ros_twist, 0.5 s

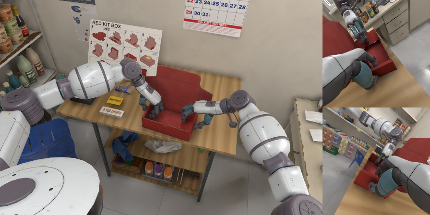R 808 -209 874, 1 29 -96, 11 95 29, 41, tips 36 44 150, 31 106 155, 11 105 157. L 832 18 846, 0 11 -99, -1 99 11, 3, tips 18 -49 149, 37 -70 148, 7 -74 150. Base. Camera 75 -253 1720, 67 18 -72, 28 -96 2

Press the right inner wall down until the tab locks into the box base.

right_twist: {linear: {x: -0.001, y: -0.012, z: -0.023}, angular: {x: -0.40, y: 0.03, z: 0.03}}
right_gripper: {position: 0.039}
right_thumb: {thumb_x: 0.000, thumb_y: 0.000, thumb_z: 0.000}
right_index: {index_x: 0.000, index_y: 0.000, index_z: 0.000}
right_middle: {middle_x: 0.000, middle_y: 0.000, middle_z: 0.000}
left_twist: {linear: {x: 0.000, y: 0.000, z: 0.000}, angular: {x: 0.00, y: 0.00, z: 0.00}}
left_gripper: {position: 0.000}
left_thumb: {thumb_x: 0.000, thumb_y: 0.000, thumb_z: 0.000}
left_index: {index_x: 0.000, index_y: 0.000, index_z: 0.000}
left_middle: {middle_x: 0.000, middle_y: 0.000, middle_z: 0.000}
cmd_vel: {linear: {x: 0.000, y: 0.000}, angular: {z: 0.000}}
